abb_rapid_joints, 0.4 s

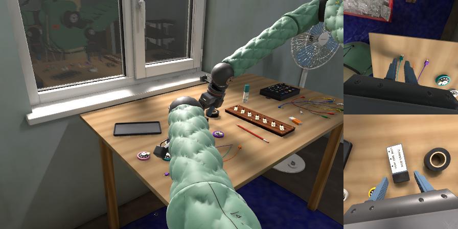R joints 20 114 -42 126 74 -55 81, 508 -677 761, 24 -25 -94, -74 -68 -1, 70. L joints 89 3 -93 95 88 -87 119, 639 -273 749, 0 0 -100, 46 -89 0, 20. Torso joints 458. Camera 710 297 1223, -6 -90 -42, -100 6 2
T_ROB_R: MoveAbsJ [19.9,113.7,-42.0,126.1,74.4,-55.1,81.5], vmax, fine, tool0;
T_ROB_R: g_MoveTo 70.0;
T_ROB_L: MoveAbsJ [88.5,2.7,-93.2,94.6,87.8,-86.8,119.1], vmax, fine, tool0;
T_ROB_L: g_MoveTo 19.8;
Set_torso [458.4];

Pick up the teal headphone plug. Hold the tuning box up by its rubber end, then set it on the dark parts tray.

T_ROB_R: MoveAbsJ [19.1,112.5,-42.9,125.9,71.9,-54.5,82.9], vmax, fine, tool0;
T_ROB_L: MoveAbsJ [87.7,2.6,-93.8,94.4,86.9,-86.2,119.6], vmax, fine, tool0;
